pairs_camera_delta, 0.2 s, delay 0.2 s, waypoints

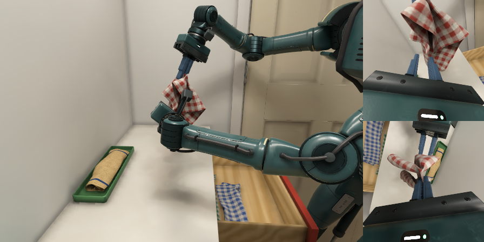R -1 -144 791, -38 92 4, -74 -27 -62, 2. L -36 -24 758, -10 -25 96, 77 60 23, 24. Base. Camera 1208, 0 -95 -32

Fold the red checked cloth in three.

R: position x=+0 y=+1 z=+0 rotation rx=+0.0 ry=-0.1 rz=+0.0 grip=-2 | L: position x=-3 y=-7 z=+30 rotation rx=-0.2 ry=-0.2 rz=+0.1 | base forward=+0 left=+0 turn_left=+0.0
